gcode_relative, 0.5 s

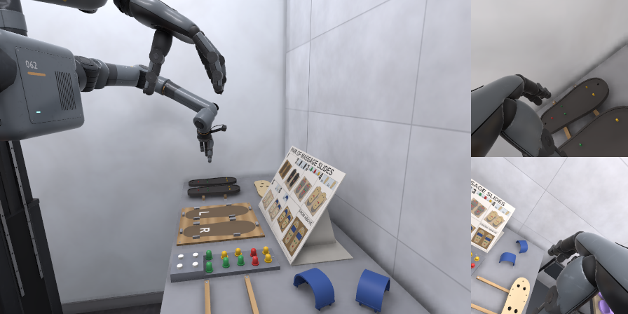R 526 -269 498, 0 0 -100, 100 0 0, 96, tips 17 -13 122, 29 106 123, 6 107 125, -18 107 121. L 486 503 194, 0 4 -100, 12 -99 -4, 96, tips 17 13 122, 29 -106 123, 6 -107 125, -13 -40 67. Base. Camera 608 -730 479, 0 97 -23, 100 -1 -3

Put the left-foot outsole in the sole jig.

T2 G91 G1 X0.0 Y0.3 Z-45.8
